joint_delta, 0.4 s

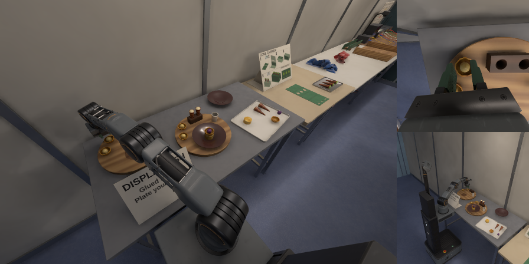R joints -20 62 41 -4 55 -167, 721 223 87, 36 7 -93, 14 -99 -2, 31. Torso joints 509. Base. Head -35 47. Camera 5 121 657, 56 -39 -73, -57 -82 0

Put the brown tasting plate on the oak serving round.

R529369597611500603500 B500500500
